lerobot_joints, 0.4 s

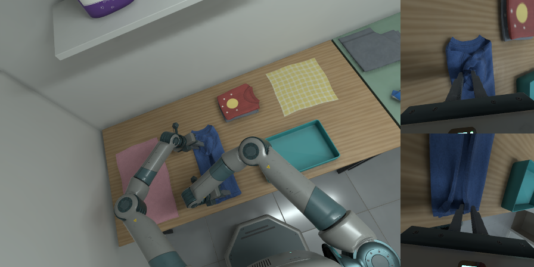R joints 89 -17 -116 88 -83 93 -76, 425 90 38, 0 -50 -87, -1 -87 50, 22. L joints 79 32 -95 75 100 -59 37, 718 137 38, 5 -39 -92, -2 -92 39, 25. Torso joints 720. Base. Camera 261 29 1207, 41 6 -91, -30 -93 -20
{"right_j1.pos": 88.8, "right_j2.pos": -17.4, "right_j3.pos": -116.3, "right_j4.pos": 87.7, "right_j5.pos": -82.5, "right_j6.pos": 92.8, "right_j7.pos": -75.6, "right_grip.pos": 17, "left_j1.pos": 78.9, "left_j2.pos": 32.2, "left_j3.pos": -95.1, "left_j4.pos": 75.1, "left_j5.pos": 99.9, "left_j6.pos": -59.5, "left_j7.pos": 37.0, "left_grip.pos": 20, "t1.pos": 719.5, "forward.pos": 0.0, "left.pos": 0.0, "turn_left.pos": 0.0}

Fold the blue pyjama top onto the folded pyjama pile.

{"right_j1.pos": 91.3, "right_j2.pos": -14.4, "right_j3.pos": -113.1, "right_j4.pos": 92.4, "right_j5.pos": -82.6, "right_j6.pos": 90.2, "right_j7.pos": -67.9, "right_grip.pos": 17, "left_j1.pos": 83.2, "left_j2.pos": 30.9, "left_j3.pos": -100.0, "left_j4.pos": 77.4, "left_j5.pos": 93.2, "left_j6.pos": -64.9, "left_j7.pos": 43.0, "left_grip.pos": 20, "t1.pos": 719.6, "forward.pos": 0.0, "left.pos": 0.0, "turn_left.pos": 0.0}
